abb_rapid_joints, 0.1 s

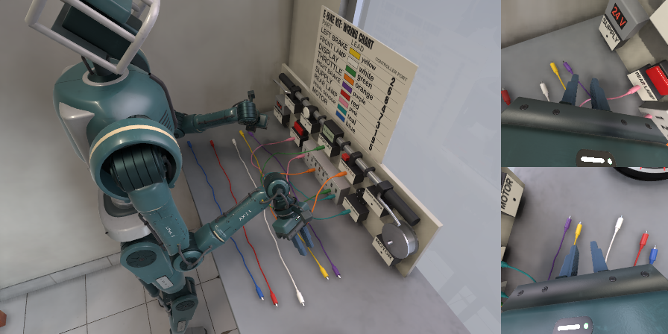R joints 5 6 -1 116 -25 -103 54, 419 -347 92, 26 -50 -83, -89 -46 0, 23. L joints 23 8 -33 101 -24 -108 72, 497 210 109, 41 53 -74, 78 -62 -2, 23. Torso joints 508. Base. Camera 89 -765 908, 26 67 -70, 93 -36 0
T_ROB_R: MoveAbsJ [5.1,5.7,-1.0,115.9,-25.3,-103.3,53.8], vmax, fine, tool0;
T_ROB_R: g_MoveTo 23.3;
T_ROB_L: MoveAbsJ [22.9,8.4,-32.9,100.6,-24.2,-108.0,71.6], vmax, fine, tool0;
T_ROB_L: g_MoveTo 23.3;
Set_torso [507.9];
Set_base [0.0,0.0,0.0];

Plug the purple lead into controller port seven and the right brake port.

T_ROB_R: MoveAbsJ [9.3,4.9,-0.1,111.0,-28.5,-104.6,57.1], vmax, fine, tool0;
T_ROB_L: MoveAbsJ [23.2,6.4,-30.3,94.6,-26.9,-108.6,77.5], vmax, fine, tool0;
Set_base [-0.1,0.0,0.0];
